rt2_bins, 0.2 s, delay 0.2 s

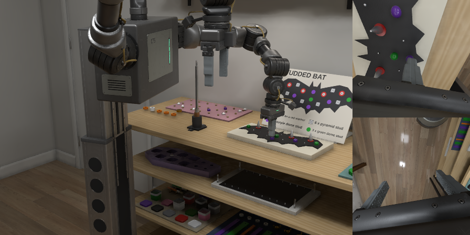R 477 -416 450, 0 0 -100, 0 100 0, 110. L 492 328 57, 0 0 -100, -41 -91 0, 0. Base. Camera 804 -1465 679, -37 88 -29, 92 38 -2

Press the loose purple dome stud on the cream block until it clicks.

0 128 128 128 128 128 128 0 128 128 125 128 128 128 255 128 128 128
